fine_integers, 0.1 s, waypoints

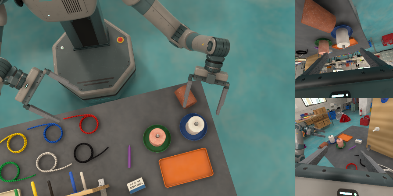R 541 -17 275, 50 75 -43, 69 -64 -32, 128. L 609 506 154, 75 -30 -58, 38 93 0, 128. Camera 838 237 1356, -25 4 -97, 15 99 1
54091,-1669,27518,-21023,-6753,-10848,12800,60865,50616,15385,4240,21625,-2133,12800

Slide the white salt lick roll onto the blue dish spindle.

54103,-1692,27509,-21018,-6750,-10859,12800,58412,51562,19268,4353,21601,-2154,12800
